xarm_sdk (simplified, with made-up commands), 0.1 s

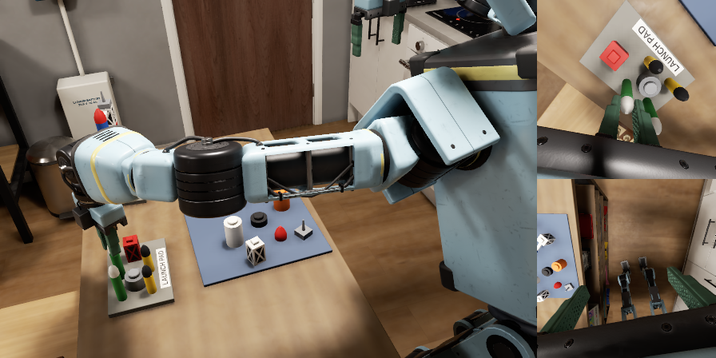R 432 2 344, 0 0 -100, 0 -100 0, 110. L 404 704 105, -1 2 -100, -97 -25 0, 18. Base. Camera -395 772 768, 71 -39 -58, -52 -85 -6
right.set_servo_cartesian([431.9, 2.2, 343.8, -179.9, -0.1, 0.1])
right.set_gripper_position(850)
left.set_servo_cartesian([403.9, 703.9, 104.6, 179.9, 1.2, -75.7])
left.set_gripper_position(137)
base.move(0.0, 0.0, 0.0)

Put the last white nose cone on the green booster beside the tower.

right.set_servo_cartesian([431.7, 2.3, 343.5, -179.9, -0.1, 0.1])
left.set_servo_cartesian([403.9, 703.9, 99.6, 179.9, 1.1, -75.8])
left.set_gripper_position(0)
base.move(0.0, 0.1, 0.0)
